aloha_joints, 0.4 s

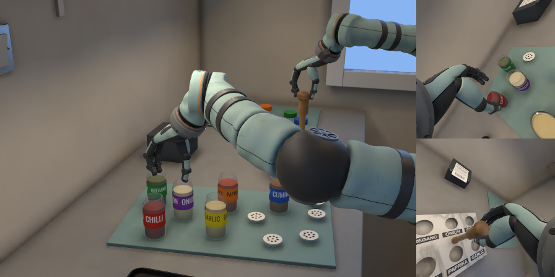R joints 110 72 -73 94 106 -99 92, 623 -255 193, 0 1 -100, 97 -26 -1, 30, tips 11 18 104, 20 61 105, 5 61 105. L joints 107 63 -79 76 101 -76 62, 696 240 138, 0 0 -100, -100 0 0, 55, tips 12 -5 104, 20 -73 106, 5 -73 105. Torso joints 158. Base. Camera 162 933 530, 51 -79 -35, -84 -54 -1
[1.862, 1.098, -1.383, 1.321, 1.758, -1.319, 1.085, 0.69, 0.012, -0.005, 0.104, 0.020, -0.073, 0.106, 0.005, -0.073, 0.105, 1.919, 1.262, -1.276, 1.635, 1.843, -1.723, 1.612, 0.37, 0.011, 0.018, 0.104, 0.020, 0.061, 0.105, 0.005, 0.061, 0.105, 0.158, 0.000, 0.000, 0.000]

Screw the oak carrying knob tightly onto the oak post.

[1.865, 1.099, -1.382, 1.321, 1.760, -1.321, 1.085, 0.68, 0.012, -0.005, 0.104, 0.020, -0.073, 0.105, 0.005, -0.074, 0.105, 2.218, 0.991, -1.718, 1.362, 2.248, -2.215, 2.658, 0.19, 0.015, 0.042, 0.097, 0.019, 0.049, 0.102, 0.005, 0.048, 0.101, 0.156, 0.000, 0.000, 0.000]
